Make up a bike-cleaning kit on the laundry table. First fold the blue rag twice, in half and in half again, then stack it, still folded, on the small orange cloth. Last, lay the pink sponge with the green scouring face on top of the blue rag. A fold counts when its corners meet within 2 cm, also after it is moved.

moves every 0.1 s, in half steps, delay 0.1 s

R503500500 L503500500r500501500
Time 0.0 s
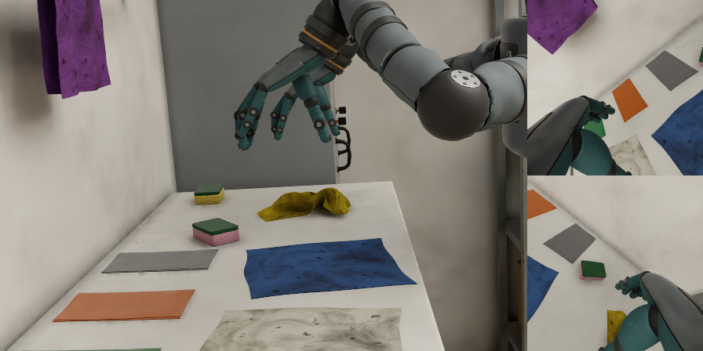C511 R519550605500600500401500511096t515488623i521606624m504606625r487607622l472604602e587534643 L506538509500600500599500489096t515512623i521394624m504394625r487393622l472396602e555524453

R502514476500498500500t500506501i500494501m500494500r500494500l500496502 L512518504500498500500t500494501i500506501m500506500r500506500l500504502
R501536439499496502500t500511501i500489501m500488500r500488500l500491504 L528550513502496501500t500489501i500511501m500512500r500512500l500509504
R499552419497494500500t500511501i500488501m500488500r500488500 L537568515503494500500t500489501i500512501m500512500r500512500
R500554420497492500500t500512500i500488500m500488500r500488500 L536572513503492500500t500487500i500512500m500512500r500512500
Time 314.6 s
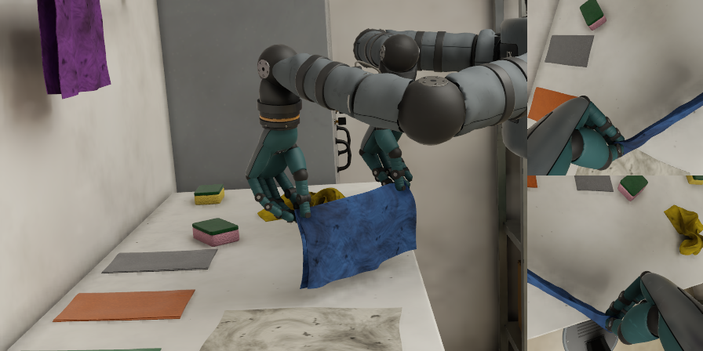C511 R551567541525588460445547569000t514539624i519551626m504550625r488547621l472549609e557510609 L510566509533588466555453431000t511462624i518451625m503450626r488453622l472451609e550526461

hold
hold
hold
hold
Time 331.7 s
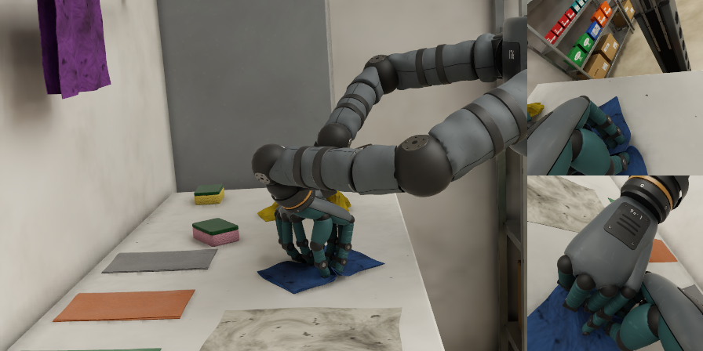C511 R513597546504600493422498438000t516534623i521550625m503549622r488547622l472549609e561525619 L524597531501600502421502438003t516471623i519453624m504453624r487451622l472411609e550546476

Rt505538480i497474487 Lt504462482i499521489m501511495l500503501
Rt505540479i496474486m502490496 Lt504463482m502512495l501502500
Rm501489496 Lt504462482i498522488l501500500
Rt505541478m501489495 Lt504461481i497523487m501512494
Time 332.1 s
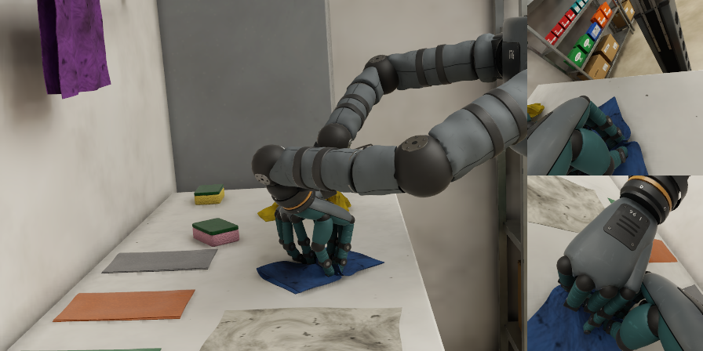C511 R513597546504600492422498438000t516534623i522550625m505549624r488547622l472549609e561525619 L524597531502600502421503439001t516470623i520454624m505454624r487453621l472414610e550546476

Rm499488495
Lt504460480
Rt505542478
Rm502488494 Lt504459479
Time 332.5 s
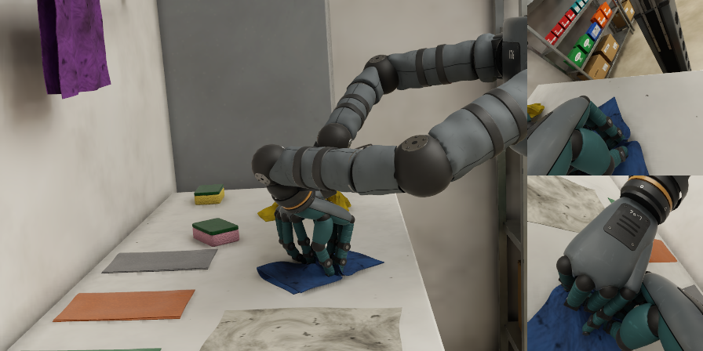C511 R513597547503600493422498438000t516534623i522550626m504548624r488547622l472549609e561525619 L524597531502600502421503439000t516469623i521453624m504454625r488454621l472412610e550546476

Rt505542477
R506516505503502497500 L501510496
R505510504501502493500t505542477 L501506496494500501500
R505508504 L501504496
L503504497
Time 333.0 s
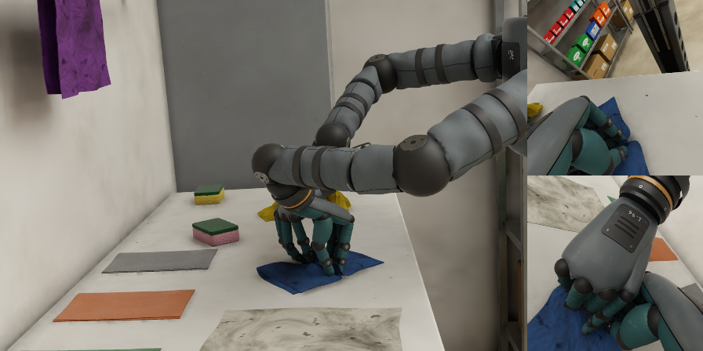C511 R513597547506600493421500438000t516534624i522550626m503548625r488547622l472549609e561524619 L524597531501600500421501439000t517469623i521453624m504454625r488454621l472412610e549546476

hold
hold
R506498502 L503494497
R504482501 L504476498
R502466501 L504464498
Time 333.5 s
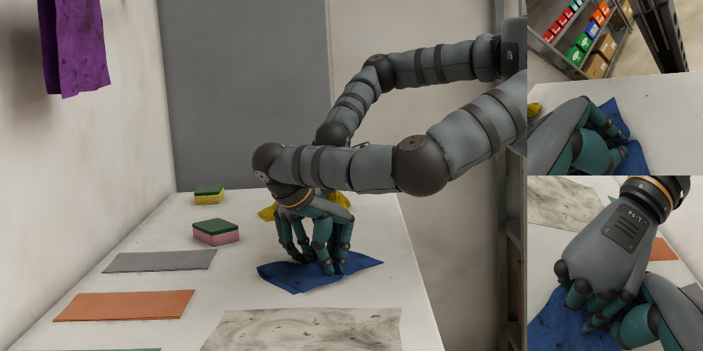C511 R513596547507600493421501438000t516535624i522550626m503549625r488547622l472549609e561523619 L524596531502600500421501439001t517469623i521453624m504453625r488454621l472412610e549545476

R503458500m503486493 L506460499
R503470500 L506468499t504459479
R503486500t505542477
hold
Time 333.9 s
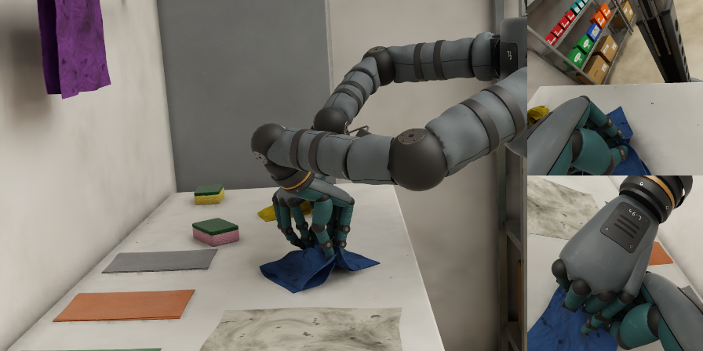C511 R513589547506600493421501439000t516535624i522550626m502549626r488547622l472549609e562520620 L524588531501600500421501439000t517468623i521453625m504453625r488455621l472412610e549543475

Rt505543476
hold
hold
R503516500 L503516500
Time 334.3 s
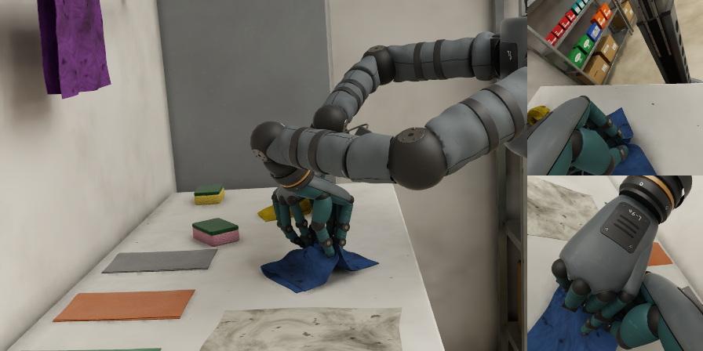C511 R513589547507600493421501439000t516535624i522550626m502549626r488547622l472549609e562520620 L524589531502600500421501439000t517468623i521453625m504453625r488455620l472412610e549543475

R504530501500500503500 L503532500
R503536503501500506500 L503536500502498501500
R503532503 L504532498
R504520501 L503520497
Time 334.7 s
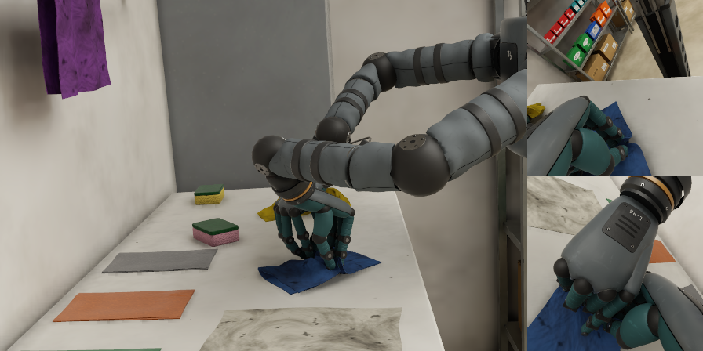C511 R513596547504600493421499439000t516535624i522550626m502549626r488547622l472549609e562524620 L524596531501600500421501438000t517468623i521453625m504453625r488455620l472412610e550546475

R503508500502500501500
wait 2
L501504498
R504506501
R504508501 L501506498
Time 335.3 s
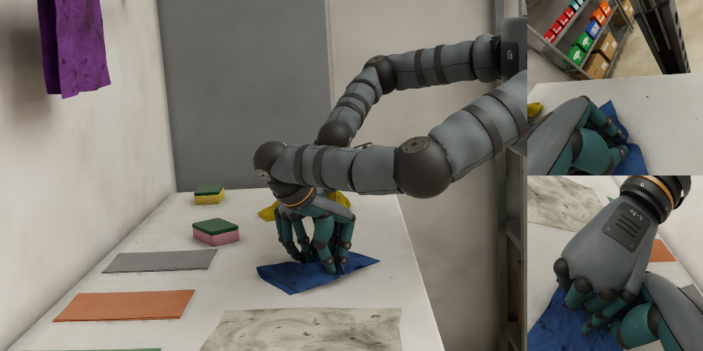C511 R513596547504600494421499439000t516535624i522550626m502549626r488547622l472549609e562525619 L524596531501600501421501438000t517468623i521453625m504453625r488455620l472412610e550546475

R504510501 L501508498
hold
R504510501
hold
R504512501
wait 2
Rt504537481i496478489m502491494r499504501l499503501 Lt503464483i497519490m501507495r500499500
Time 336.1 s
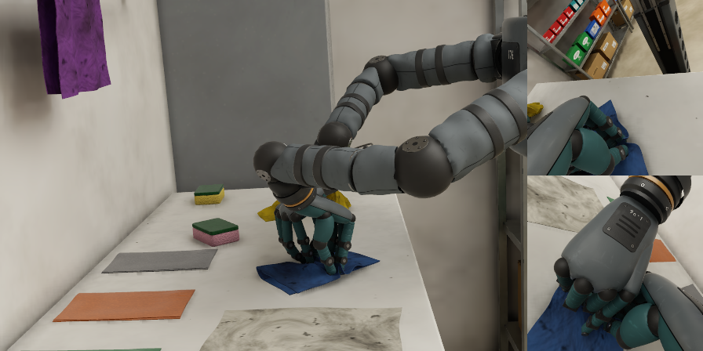C511 R513597547503600494421499439000t516535624i522550626m502549626r488547622l472549609e561525619 L524596531501600501421501438000t517468623i521453625m504453625r488456620l472412610e550546476

Rt501513495i499501499m500510500r499516502l496515503 Lt500487496i500494501m499488501r498483504l500499500
Rt499482501i500528501m501531501r498533502l498532502 Lt498516501i500469502m499468501r497462504l500498499
Rt499470501i499533501m501533501r500533500l502532500 L504506498t497528501i500463500m499463501r498459501l500497499
Rt499463501i498533499m502529500l503522498 Lt498534501i499468499m500470499r500471498l501498499
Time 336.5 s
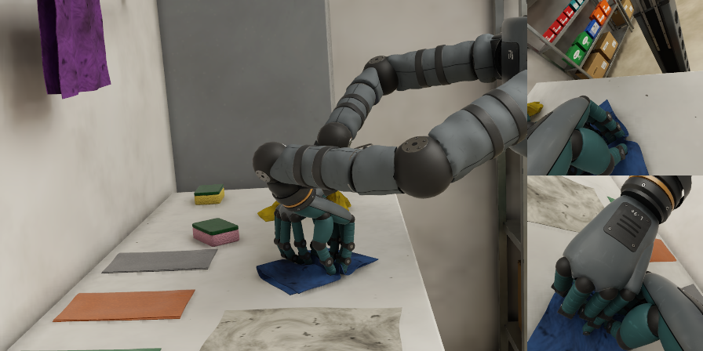C511 R513597547503600494421499438028t515524624i522567626m502569625r486575624l469577612e562525619 L524597531501600501422501438032t516477624i521431627m504429626r485424625l472412610e550546476

R504510501t500473498i498531496m504526498r502510498l501513497 Li499472496m500475497
Rt500482497i498521494m504521497r501507498l501508498 Lt500514499i499482496m500482497r502496499
Ri500508499m503516498 Lt500509499i500491498m500486498
Rt500492499i501496502 Lt500506499i500503501m500499500
